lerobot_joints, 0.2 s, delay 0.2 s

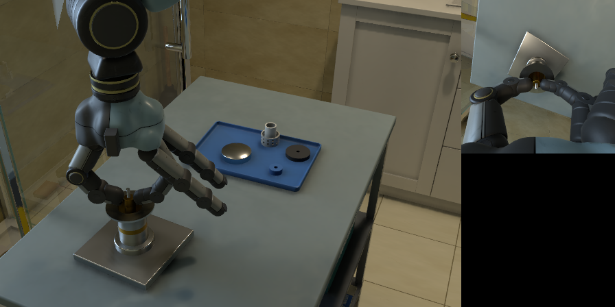R joints 9 57 47 90 -49 55 -157, 750 263 945, 0 0 -100, -85 -53 0, 12, tips 0 -22 158, 30 124 157, 0 14 161, -30 125 157. Torso joints 577. Camera 289 726 1462, 44 -70 -57, -85 -53 0
{"j1.pos": 9.2, "j2.pos": 57.2, "j3.pos": 47.3, "j4.pos": 90.3, "j5.pos": -48.9, "j6.pos": 55.2, "j7.pos": -157.2, "grip.pos": 8, "thumb_x.pos": 0.0, "thumb_y.pos": -21.8, "thumb_z.pos": 158.0, "index_x.pos": 30.3, "index_y.pos": 124.2, "index_z.pos": 157.1, "middle_x.pos": 0.0, "middle_y.pos": 13.7, "middle_z.pos": 160.6, "ring_x.pos": -30.3, "ring_y.pos": 124.5, "ring_z.pos": 157.2, "t1.pos": 576.8}

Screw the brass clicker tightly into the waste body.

{"j1.pos": 5.9, "j2.pos": 54.6, "j3.pos": 41.5, "j4.pos": 90.2, "j5.pos": -43.0, "j6.pos": 52.4, "j7.pos": -132.0, "grip.pos": 0, "thumb_x.pos": 0.0, "thumb_y.pos": -5.0, "thumb_z.pos": 148.9, "index_x.pos": 30.3, "index_y.pos": 115.6, "index_z.pos": 164.2, "middle_x.pos": 0.0, "middle_y.pos": -10.1, "middle_z.pos": 143.8, "ring_x.pos": -30.3, "ring_y.pos": 115.1, "ring_z.pos": 164.7, "t1.pos": 576.8}
